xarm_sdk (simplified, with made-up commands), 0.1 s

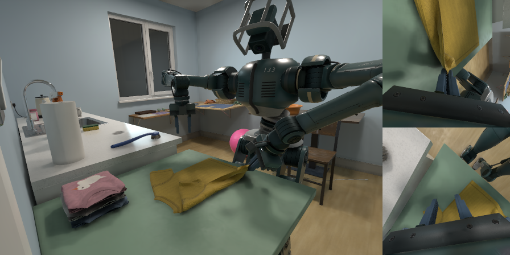R 392 -196 983, 0 -1 -100, -77 64 0, 41. L 346 113 884, -16 -61 -77, -56 -59 59, 3. Base. Camera 918 419 1182, -66 -71 -23, -72 69 -5
right.set_servo_cartesian([391.8, -196.0, 983.4, -179.9, -0.3, -129.4])
right.set_gripper_position(317)
left.set_servo_cartesian([345.6, 112.5, 883.7, 142.8, -14.3, -32.9])
left.set_gripper_position(22)
base.move(0.0, 0.0, 0.0)

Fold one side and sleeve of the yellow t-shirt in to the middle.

right.set_servo_cartesian([392.0, -196.2, 983.2, -179.9, -0.3, -129.4])
left.set_servo_cartesian([344.0, 114.5, 886.5, 141.1, -7.2, -26.0])
left.set_gripper_position(40)
